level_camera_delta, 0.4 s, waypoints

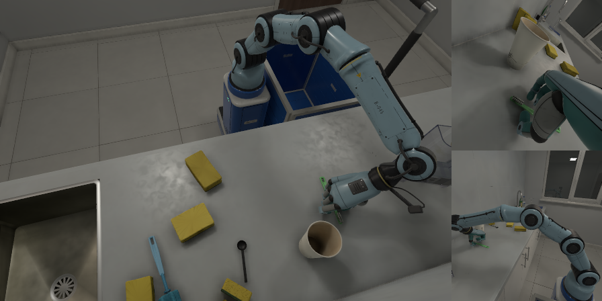R 352 754 235, 0 100 0, -98 0 -21, 16, tips 20 32 128, 20 80 130, 8 52 88, -12 48 79, -25 46 71. Camera 756, 2 86 51, 100 -2 0

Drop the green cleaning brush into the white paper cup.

R500513501500500500501t500500500i500500499m500500500r500500501l500500500
